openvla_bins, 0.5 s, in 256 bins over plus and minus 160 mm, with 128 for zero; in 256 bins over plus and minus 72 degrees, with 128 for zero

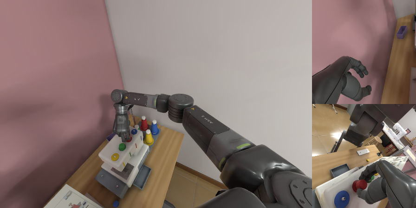R -156 176 574, 1 77 64, 7 64 -77, 20, tips 16 27 124, 24 62 126, 6 62 125, -10 43 56, -22 42 50. L -557 309 251, 0 77 64, 34 61 -72, 28, tips 16 -25 124, 24 -68 125, 7 -68 125, -10 -40 66, -21 -39 59. Base. Camera 781, 0 -77 -64

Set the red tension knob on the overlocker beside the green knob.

128 134 132 128 128 128 13 128 128 128 128 128 128 128 128 128 128 128 128 128 128 128 128 128 128 128 128 128 74 128 128 128 128 128 128 128 128 128 128 128 128 128 128 128 128 128 128
